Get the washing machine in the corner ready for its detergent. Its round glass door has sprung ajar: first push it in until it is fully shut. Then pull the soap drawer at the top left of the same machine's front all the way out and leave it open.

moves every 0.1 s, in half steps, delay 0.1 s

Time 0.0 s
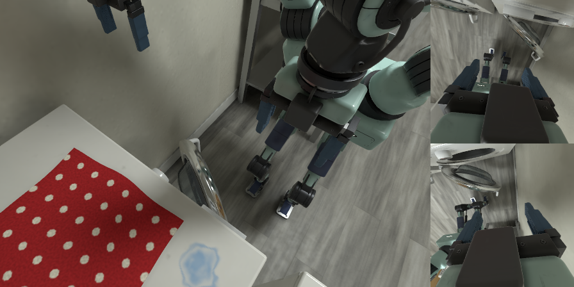C557 R453580368500600500420500560094e519525403 L532581302500600500420500560094e603526324

hold
R510514505 L500504500497502499500
R527536514500502500494 L499510498493502497500
R548564524498504501500 L499516498490506495500
R562586532498504501487 L496522498487506494496
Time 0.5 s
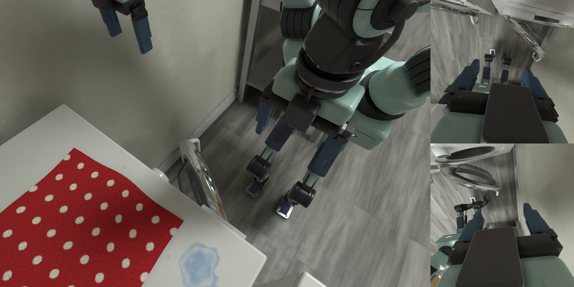C557 R456584369500600500420500560088e520524405 L531582301501600498420502560094e603526325

R567600536498504501500 L495528496483510492500
R569606535498504501487 L494534494480510491500
R568608533498504501500 L493538497477512489500
R566610534498506501487 L493540497477512489497
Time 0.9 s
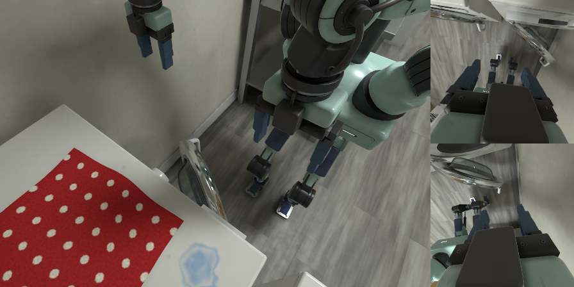C557 R467601375499600499422500562062e527519414 L531587301506599487424513564090e600526326

R563612534 L492542498475512487500
R559612531500506500487 L491542496475512487500
R557614528500504500500 L490540495474512488500
R555616527498504501487 L491540496474514488496
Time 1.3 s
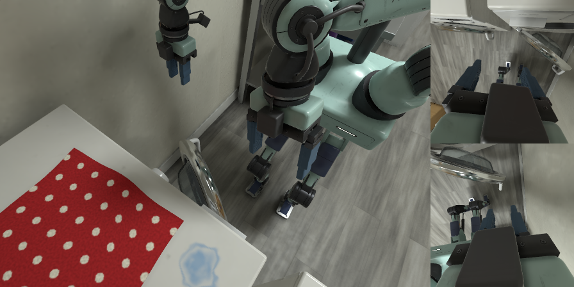C557 R478621381498600498424500565036e529518418 L529595300512595472431528567087e596527329

R553618528498504501500 L491538496474514488500
R549620526498506501487 L490538499475514487500
R545620524 L487538498475512487500
R541622521498504501490 L487538498474512488496
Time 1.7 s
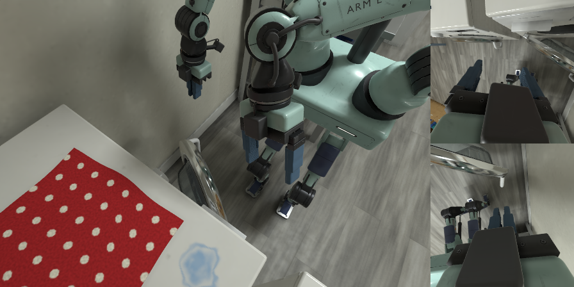C557 R487642386498600498426500567010e524521413 L528602300516588456439544566083e591529332

R538624519498504501500 L487538498474512488500
R534626517499506503500 L488536500474514488500
R528626515499506503500 L487536498475514487500
R525628513 L486538500475512487497
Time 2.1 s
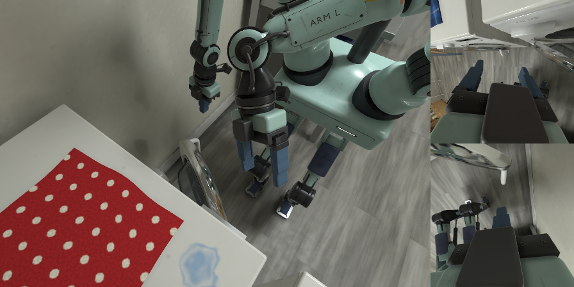C557 R494665389497600497428500569000e512531400 L525608299518579441448558563079e584532336

R518628510497504502500 L486536500477512489500
R511630507497504502500 L485536502474512488500
R502628503497506502500 L486536500474514488500
R492628498 L484536501474514488496
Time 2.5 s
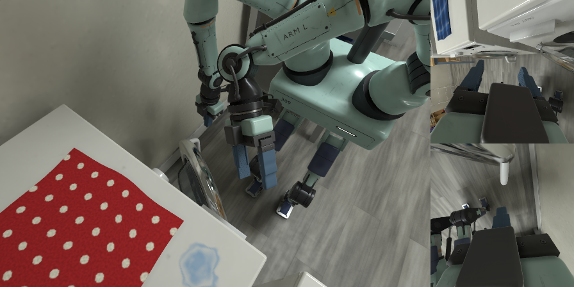C557 R497688391496600496430500571000e498551389 L523615299519567429458571556076e578537340

R476608491498504501500 L486536500475512487500
R461576487498504504500 L484534501475512487500
R447540483 L484534501475512487500
R445516483496500505500 L484534501474514488497
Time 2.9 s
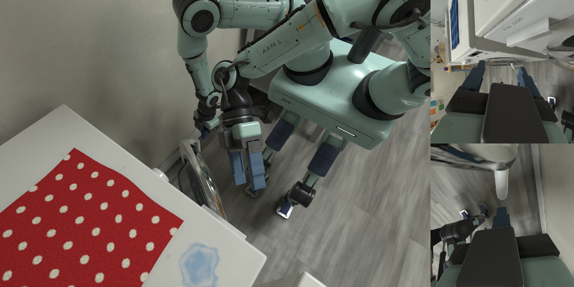C557 R493706390495600495432500573000e491572385 L520621299518554418468582547072e570543346

R432504478493500507500 L482534502475514490500
R417502472490500511500 L481534500475514490500
R402502464489500512500 L481534500475512487500
R394502455489500512500 L480534498475512487496
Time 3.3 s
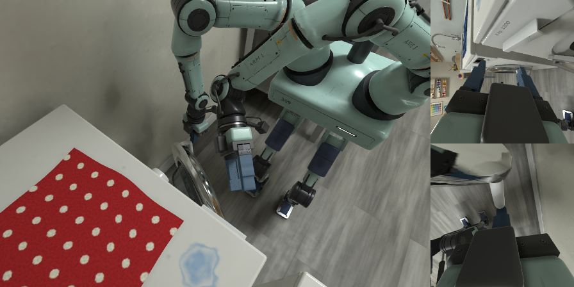C557 R480707385490599491432500573000e489574389 L517627299514539409477591536069e564551352

R393502449489500512500 L480534498475512487500
R392500444488500515500 L479534497475514487500
R399500440488500515500 L480534494475514487500
R405500439489500512500 L480534491474514488497
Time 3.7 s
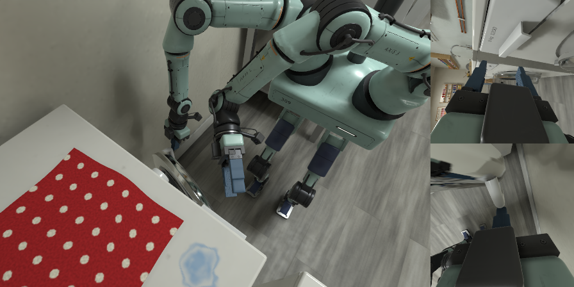C557 R461708376482597484432500573000e487577394 L513633299509524403488597523065e558562357

R416502441490500511500 L483530487475512490500
R430502447492500510500 L483526484478512490500
R447502456492500510500 L486518481480510491500
R460502466 L489512479483508492500
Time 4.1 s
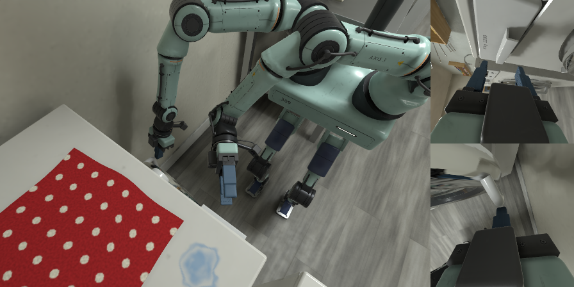C557 R447708366476595478432500573000e485583396 L510638297503509400495599509062e555573360

R469504477496500505500 L493506481486506492500
R477506486497500502500 L497502483490506495497
R482506490497500502500 L498500489495504496497
R481504488
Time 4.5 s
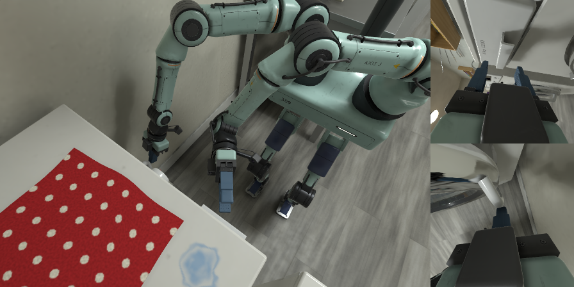C557 R442709363475594476432500573000e485587396 L509639293499500400500600500059e554579360

R483504487498500504500
R482502486 L499502498500500500500
hold
R485500483496500505500
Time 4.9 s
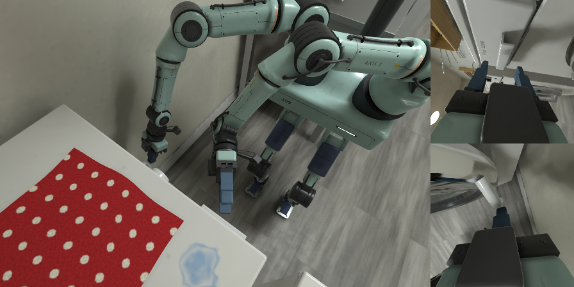C557 R441709363475594476432500573000e485588397 L509639293498500400500600500059e554579360

hold
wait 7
R487498482
R486498481
R485498479
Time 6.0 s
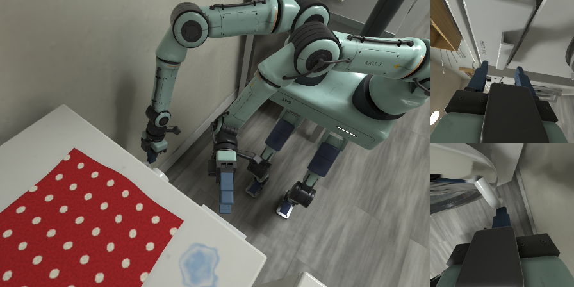C557 R441710363474594476432500573000e485588397 L509640293498500400500600500059e553579360

R485498479
hold
hold
R500502496
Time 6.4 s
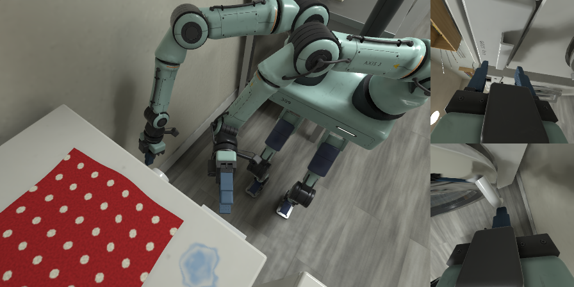C557 R439709360473593475432500573000e485589397 L509640293498500400500600500059e553579360

L500500500
hold
R502500499 L498500497
R511498510 L499500484
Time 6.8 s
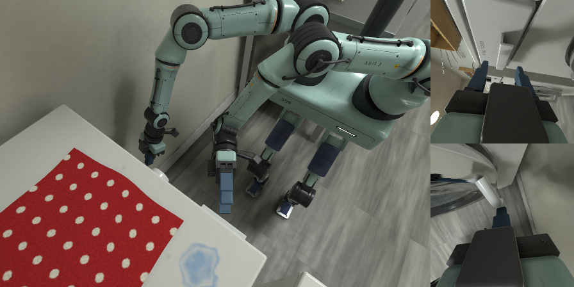C557 R439709360473593475432500573000e485589396 L509640293498500400500600500059e553579360

R519492523500500500510 L500500469500500500497
R532480544500500500508 L502498454500500500497
R537464552500500500540 L501498448
R543446558500500500540 L499498453
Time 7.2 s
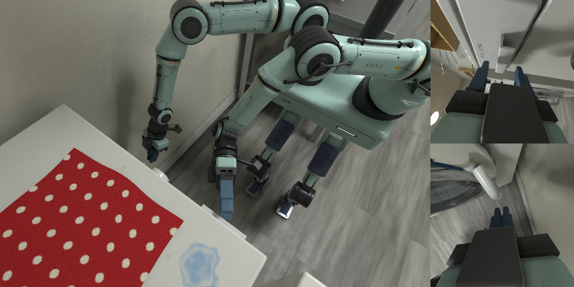C557 R443707365473593475432500573006e485586397 L509640287498500400500600500056e553580358

R541434555500500500540 L499500465500500500478
R536430546500500500536 L500500481
R528436537502500499540 L502500492500500500466
R520448525502500499518
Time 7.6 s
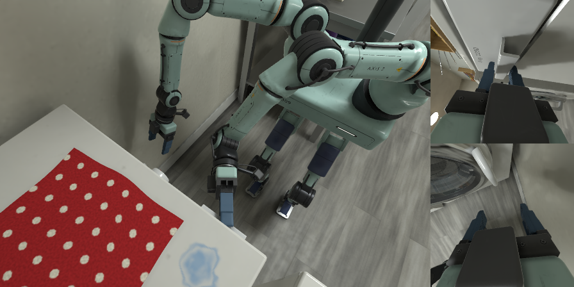C557 R450696374472593475432500573086e486572402 L509639281499500400500600500023e554580354

R513462518
R508480509 L506500506
R502492503 L513500518
R500498500 L529500539
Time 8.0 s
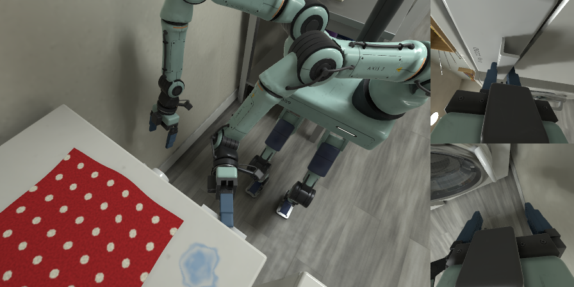C557 R452689377473593475432499573094e488564405 L509639282499500400500600500024e554580354

L544500560
L557500577
L567500588
L571500595e509464549
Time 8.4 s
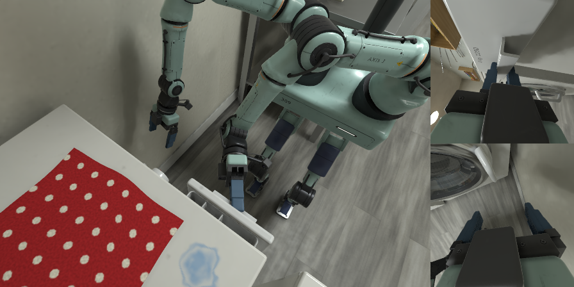C557 R452689377473593475432500573094e488564405 L517639292498500400500600500024e554575360

L573500596e511468548
L571500595e511474548
L567500588
L557500573
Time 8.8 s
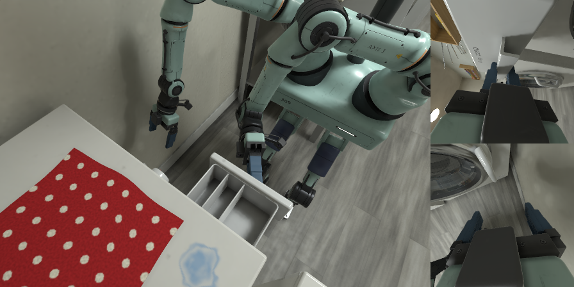C557 R452689377473593475432500573094e488564405 L529639309498500400500600500024e556569369

L545500557
L531500539
L522500528
L516500518
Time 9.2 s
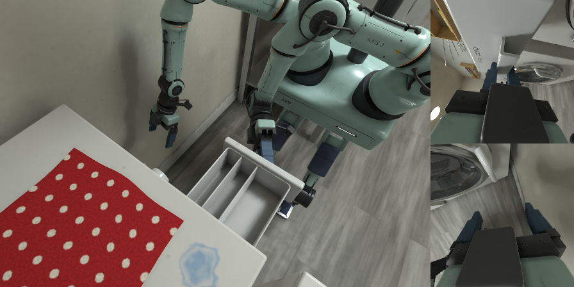C557 R452689377473593475432500573094e488564405 L537639319498500400500600500024e558567375

L511500514
L509500511
L508500509
L507500507
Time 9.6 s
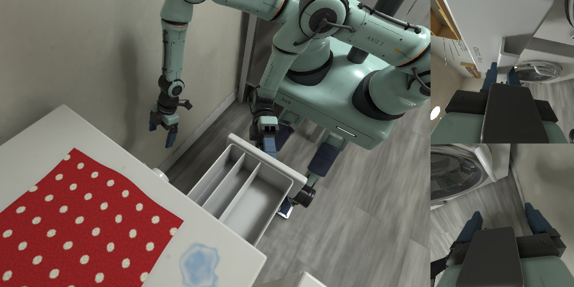C557 R452689377473593475432500573094e488564405 L539639321498500400500600500024e558567377

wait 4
R501498502
hold
hold
L509502506500498500534
L513502506500496500540
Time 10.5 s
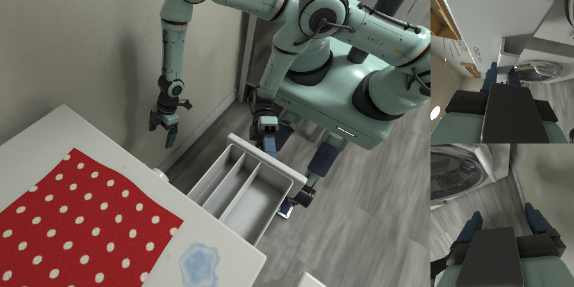C557 R452689377473593475432500573094e488564405 L539639321498500400500600500025e558567377

L525500506500488500540
L540500504500478500530
L563500506500468500500
L576500512500464500500
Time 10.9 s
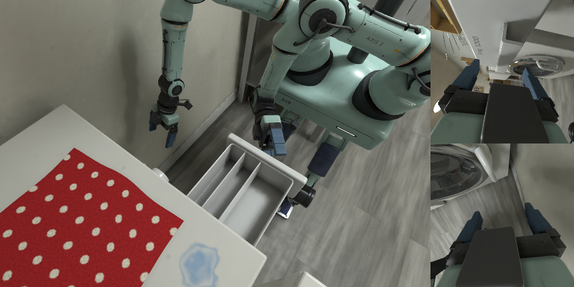C557 R452689377473593475432500573094e488564405 L544640323506500400500600500094e558567377

L582500518500462500500
L575500519500462500500
L561500519500468500500
L542500514500476500500
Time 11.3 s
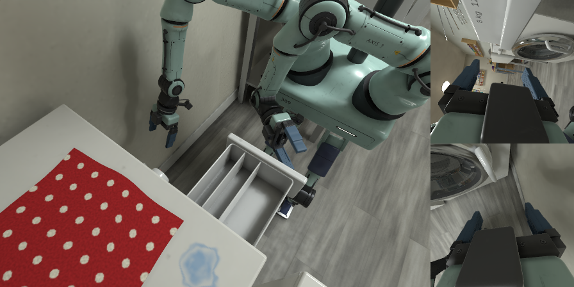C557 R452689377473593475432500573094e488564405 L558640325528500404500600500094e558567375

L522500510
L509500504
hold
hold
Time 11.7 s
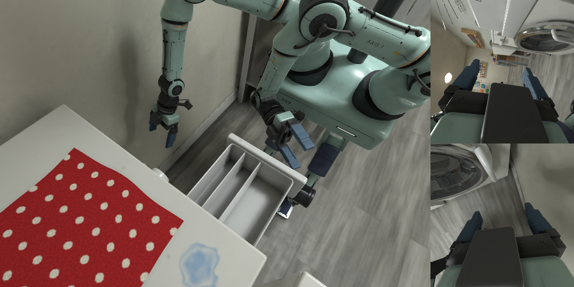C557 R452689377473593475432500573094e488564405 L562639327536500407500600500094e557567374

hold
hold
hold
hold
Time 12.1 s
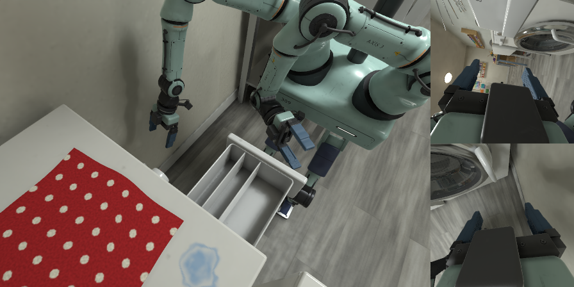C557 R452689377473593475432500573094e488564405 L562639327536500407500600500094e557567374

hold
hold
hold
hold
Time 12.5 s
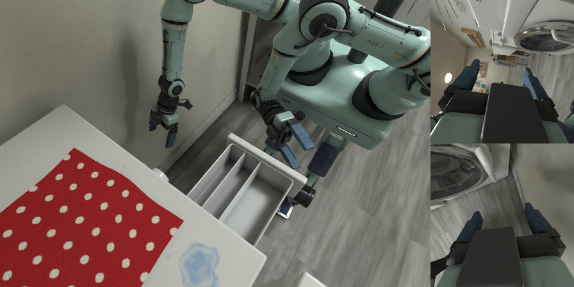C557 R452689377473593475432500573094e488564405 L562639327536500407500600500094e557567374

done
